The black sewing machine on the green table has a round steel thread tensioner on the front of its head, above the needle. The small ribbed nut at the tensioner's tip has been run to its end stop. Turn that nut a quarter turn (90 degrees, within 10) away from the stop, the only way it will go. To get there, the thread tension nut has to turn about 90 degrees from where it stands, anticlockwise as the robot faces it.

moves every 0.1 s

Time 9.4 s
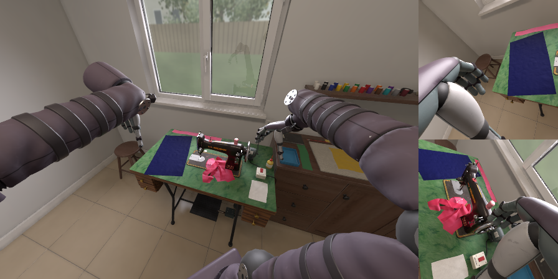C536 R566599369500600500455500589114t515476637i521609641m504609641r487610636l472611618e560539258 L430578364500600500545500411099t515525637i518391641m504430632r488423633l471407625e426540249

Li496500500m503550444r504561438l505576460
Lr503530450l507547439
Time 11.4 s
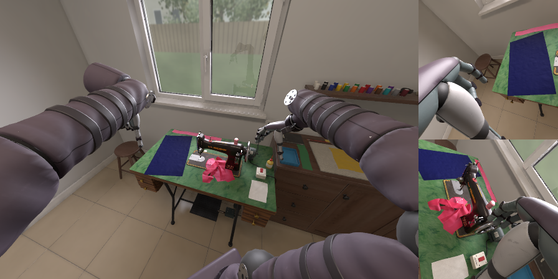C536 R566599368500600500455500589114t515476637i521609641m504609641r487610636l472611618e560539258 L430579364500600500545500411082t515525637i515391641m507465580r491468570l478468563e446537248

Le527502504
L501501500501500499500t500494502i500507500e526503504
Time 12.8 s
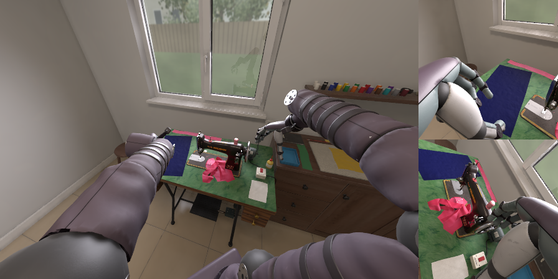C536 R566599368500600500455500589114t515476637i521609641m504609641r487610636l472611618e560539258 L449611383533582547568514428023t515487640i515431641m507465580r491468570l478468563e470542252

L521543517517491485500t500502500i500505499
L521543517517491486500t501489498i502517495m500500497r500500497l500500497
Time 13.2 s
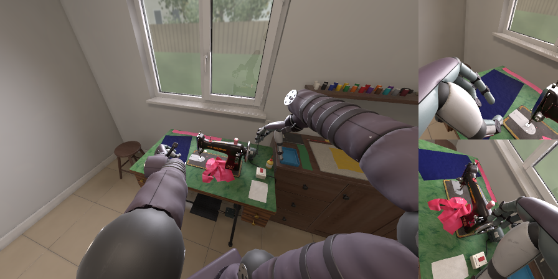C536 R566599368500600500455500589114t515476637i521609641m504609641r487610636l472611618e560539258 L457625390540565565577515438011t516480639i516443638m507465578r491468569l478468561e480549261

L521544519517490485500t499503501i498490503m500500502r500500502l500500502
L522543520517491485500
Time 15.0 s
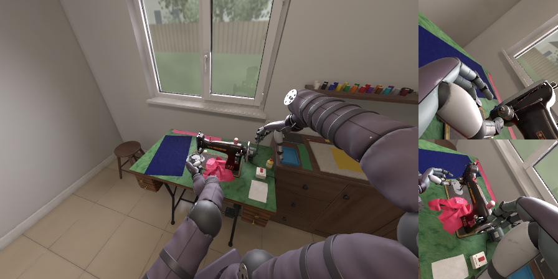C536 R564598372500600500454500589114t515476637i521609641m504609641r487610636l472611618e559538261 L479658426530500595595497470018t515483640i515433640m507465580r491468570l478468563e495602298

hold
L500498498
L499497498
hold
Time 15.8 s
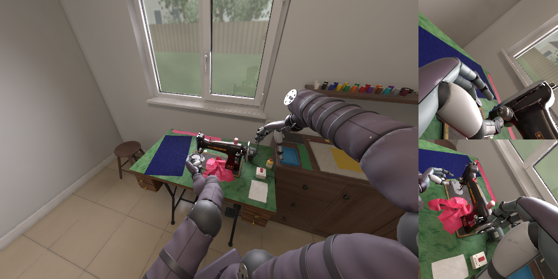C536 R564598372500600500454500589114t515476637i521609641m504609641r487610636l472611618e560538261 L479657427531500595595497470014t515480640i515436641m507465580r491468570l478468563e495602298

L504497512t500494500i500505500
L503497511t500496500i500505500
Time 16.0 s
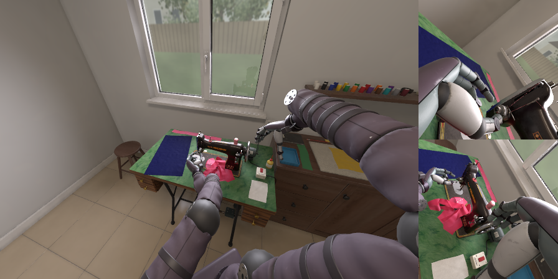C536 R564598372500600500454500589114t515476637i521609641m504609641r487610636l472611618e560538261 L480657429530500595595497470010t515477640i515439641m507465580r491468570l478468563e494603299

L503498507t500496500i500505500
Lt500496500i500505500
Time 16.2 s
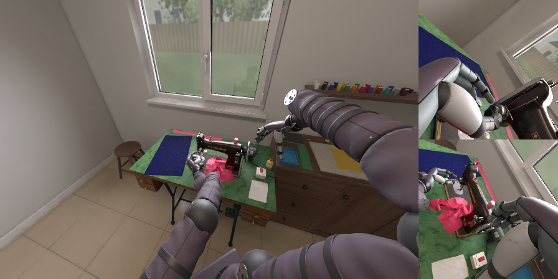C536 R564598372500600500454500589114t515476637i521609641m504609641r487610636l472611618e560538261 L480657431530500595595497470006t515474640i515442641m507465580r491468570l478468563e493603300

Lt500496500i500505500
L500499499t500496500i500505500
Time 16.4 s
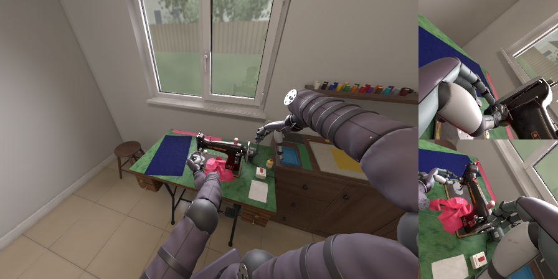C536 R564598372500600500454500589114t515476637i521609641m504609641r487610636l472611618e560538261 L480657431530500595595497470002t515472640i515444641m507465580r491468570l478468563e493603300

Lt500496500i500505500
Lt500495500i500503500
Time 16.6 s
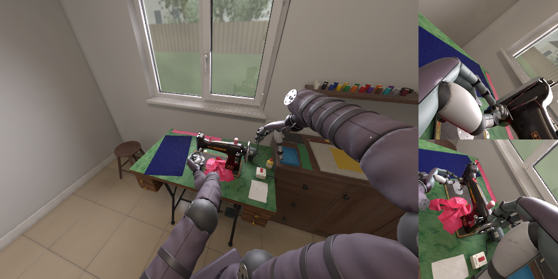C536 R564598372500600500454500589114t515476637i521609641m504609641r487610636l472611618e560538261 L480657431530500595595497470000t515470640i515446641m507465580r491468570l478468563e493603300

Lt500495500i500500499
L500499499t500498499i500504498
Lt501494498i501509497m500500497r500500498l500500498
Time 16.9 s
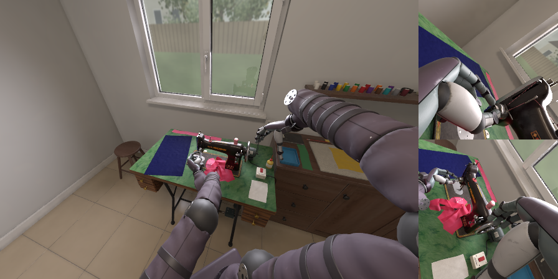C536 R564598372500600500454500589114t515476637i521609641m504609641r487610636l472611618e559538261 L480657431531500595595497469000t515469640i515446641m507465580r491468570l478468563e493603300

Lt501490497i502514495m500500496r500500496l500500497
Lt501489497m500500496
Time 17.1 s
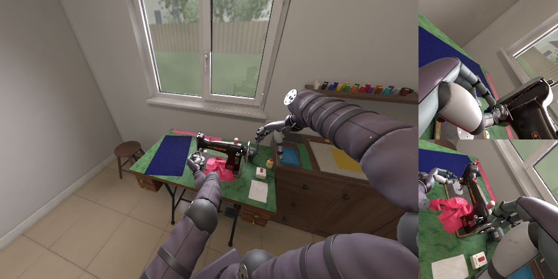C536 R564598372500600500454500589114t515476637i521609641m504609641r487610636l472611618e560538261 L480657431530500595595497470000t515469640i516448641m507465577r491468567l478468561e493604300

Lm500500496r500500496l500500497
Lm500500496r500499496l500500497
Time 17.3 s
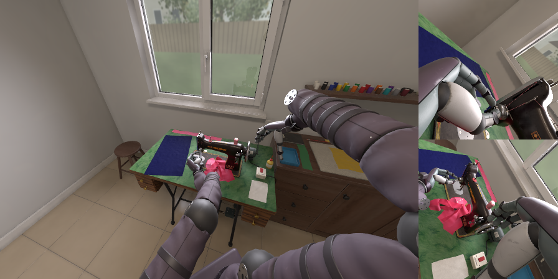C536 R564598372500600500454500589114t515476637i521609641m504609641r487610636l472611618e560538261 L480657431530500595595497470000t515468640i516448641m507465575r491468565l478468559e493604300

Lm500500496
L500499499500500498500i501513495m500500496r500499497l500499497
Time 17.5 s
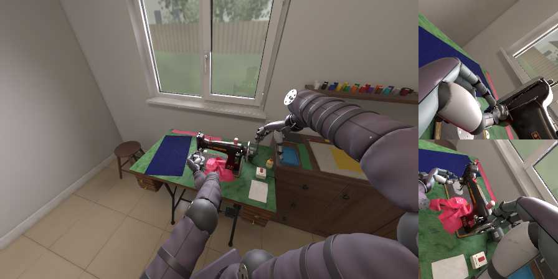C536 R564598372500600500454500589114t515476637i521609641m504609641r487610636l472611618e560538261 L480657431530500595595497470000t515468640i516447641m507465572r491467563l478468557e493604300

L500499499499500496500m500500496r500499497l500499497
L500499499497500492500
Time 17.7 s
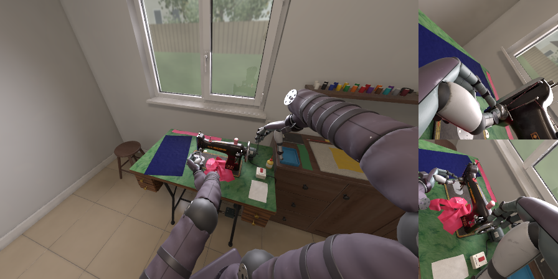C536 R564598372500600500454500589114t515476637i521609641m504609641r487610636l472611618e560538261 L480657431530500595595494470000t515468640i515448641m507465569r491466561l478467555e492603300

L500499499496501488500m500499497r500499497l499499497
L500499499495501484500
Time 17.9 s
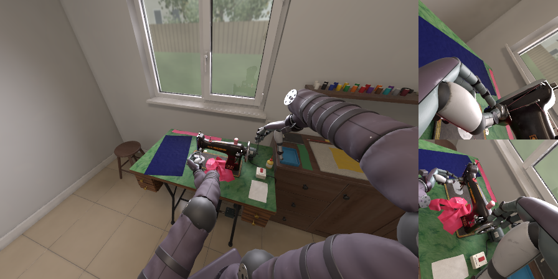C536 R564598372500600500454500589114t515476637i521609641m504609641r487610636l472611618e560538261 L480657431531500595594486469000t515468640i515448641m507464568r491466559l478467554e491601301

L500499499495500483500m500499498r500499498
L500499499494500482500t500489497m500498498r499498499l500498499
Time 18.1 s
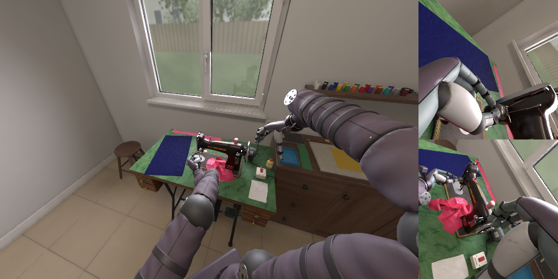C536 R564598372500600500454500589114t515476637i521609641m504609641r487610636l472611618e560538261 L480657431531499595592476470000t515468640i515448641m507464567r491465558l477466553e490598301

L500499499494500483500
L500498499494500483500
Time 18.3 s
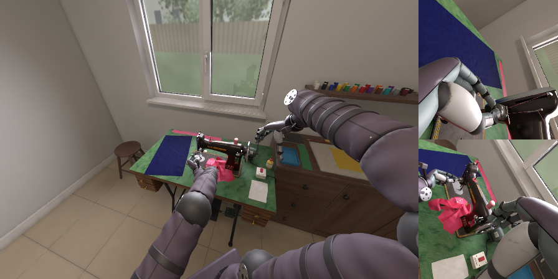C536 R564598372500600500454500589114t515476637i521609641m504609641r487610636l472611618e560538261 L480657431531500595589466471000t515468640i515448641m507462565r490464558l477465552e488595301

L500499499494500483500
L500499499494500482500
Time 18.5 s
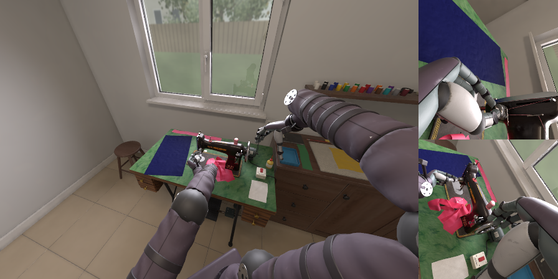C536 R564598372500600500454500589114t515476637i521609641m504609641r487610636l472611618e560538261 L480657431530500595586456473000t515468640i515448641m507462565r490463558l477465552e485593301

L500499499494501482500e487485501
L500499499494501482500
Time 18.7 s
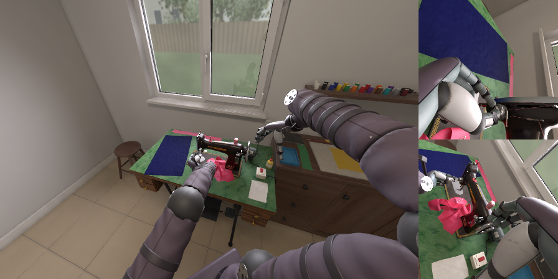C536 R564598372500600500454500589114t515476637i521609641m504609641r487610636l472611618e560538261 L480657431530500595580446474000t515468640i515448641m507462565r490463558l477465552e483590301

L500499499494501483500
L500498499494500483500
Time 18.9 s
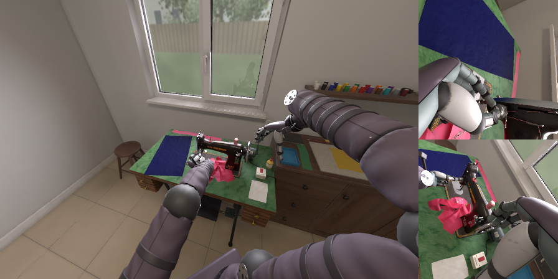C536 R564598372500600500454500589114t515476637i521609641m504609641r487610636l472611618e560538261 L480657431531500595575438476000t515468640i515448641m507462565r490463558l477465552e481588302

L500498499494500483500
L500499499494500483500
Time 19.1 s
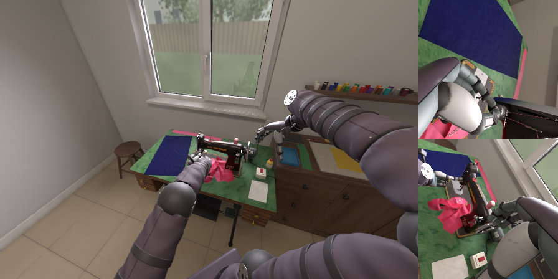C536 R564598372500600500454500589114t515476637i521609641m504609641r487610636l472611618e560538261 L480657431530500595568430478000t515468640i515448641m507462565r490463558l477465552e478586302

L500499499494501482500
L500499499494501482500
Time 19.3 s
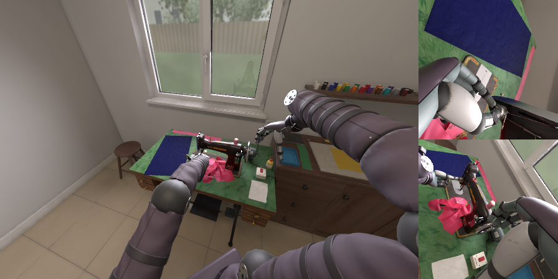C536 R564598372500600500454500589114t515476637i521609641m504609641r487610636l472611618e560538261 L480657431530500595560423481000t515468640i515448641m507462565r490463558l477465552e474584302

L500499499495501482500
L500499499495500483500
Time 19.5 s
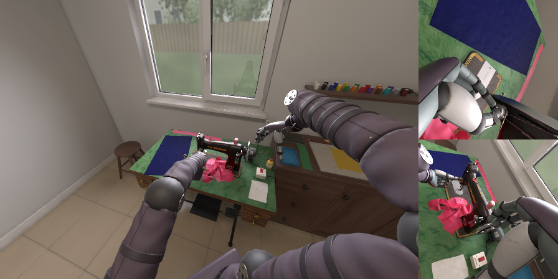C536 R566599368500600500455500589114t515476637i521609641m504609641r487610636l472611618e560539257 L482659428531500595552416483000t515468640i515448641m507462565r490463558l477465552e471583300

L500499498494500483500
L500499498494500483500
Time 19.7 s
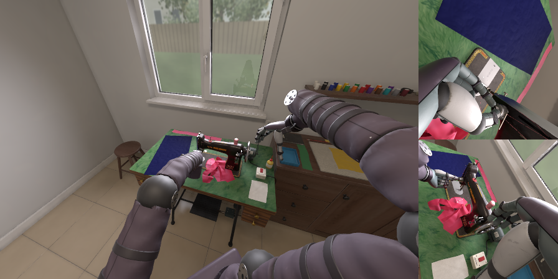C536 R564598372500600500454500589114t515476637i521609641m504609641r487610636l472611618e560538261 L480657431530500595544411486000t515468640i515448641m507462565r490463558l477465552e466581304

L500499499494501482500
L500499499495501482500
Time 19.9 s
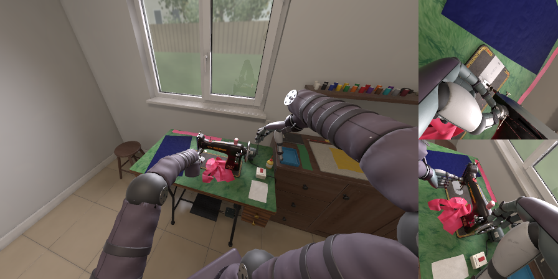C536 R564598372500600500454500589114t515476637i521609641m504609641r487610636l472611618e560538261 L480657431530500595534407489000t515469640i515448641m507462565r490463558l477465552e459580305

L500499499495501482500
L500499499495501483500
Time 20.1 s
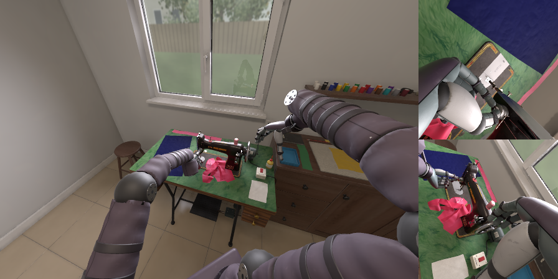C536 R566599368500600500455500589114t515476637i521609641m504609641r487610636l472611618e560539257 L482659428531500595524403492000t515469640i515448641m507462565r490463558l477465552e452582304

L500499499494501483500
L500499499494501483500
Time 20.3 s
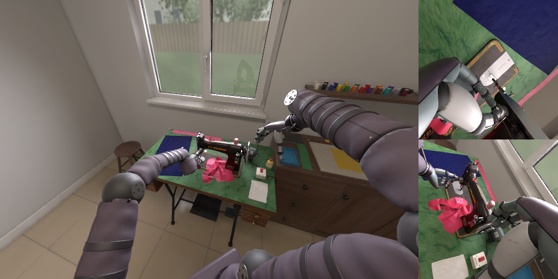C536 R566599368500600500455500589114t515476637i521609641m504609641r487610636l472611618e560539257 L482659428531500595515401495000t515469640i515448641m507462565r490463558l477465552e443584305

L500498499495501482500
L500498499495501484500
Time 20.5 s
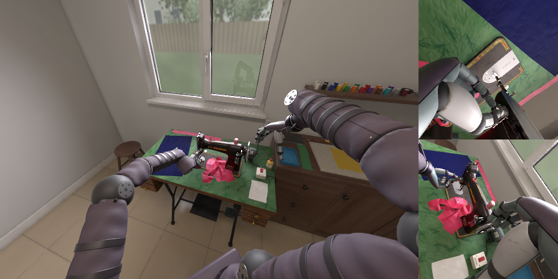C536 R566599368500600500455500589114t515476637i521609641m504609641r487610636l472611618e560539257 L482659428531500595505400499000t515469640i515448641m507462565r490463558l477465552e434587306

L500498499496501487500
L499498499498501491500
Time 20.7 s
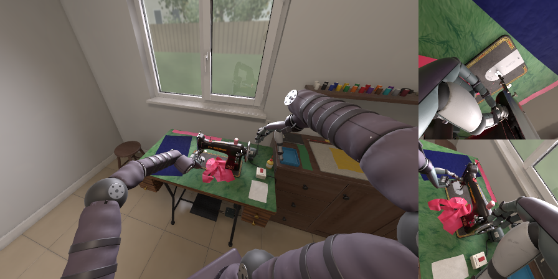C536 R566599368500600500455500589114t515476637i521609641m504609641r487610636l472611618e560539257 L482659428531501595498400501000t515469640i515448641m507462565r490463558l477465552e428591306

L500498499499500494500
L500498499500500497500
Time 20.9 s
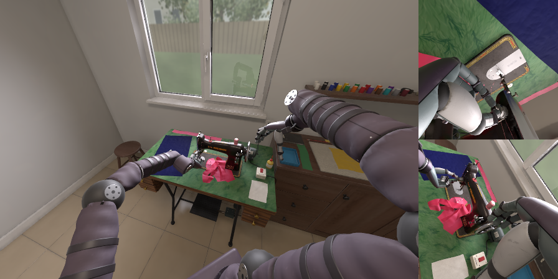C536 R565598371500600500454500589114t515476637i521609641m504609641r487610636l472611618e560538261 L480658431531500595494400502000t515469640i515448641m507462565r490463558l477465552e424592308

hold
hold
Lt500491497i502509496
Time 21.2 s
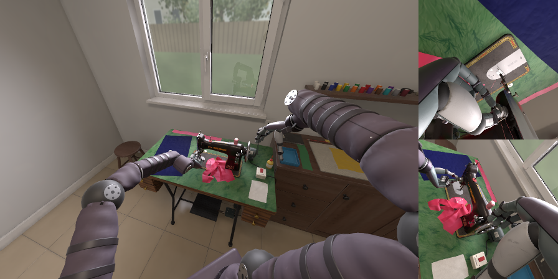C536 R564598371500600500454500589114t515476637i521609641m504609641r487610636l472611618e560538260 L480657431531500595494400502000t515469639i515447641m507462565r490463558l477465552e424592308

Lt500497499i501503499
Lt500501500i500499500
Lt500504500i499497500
Lt500506500i500496500
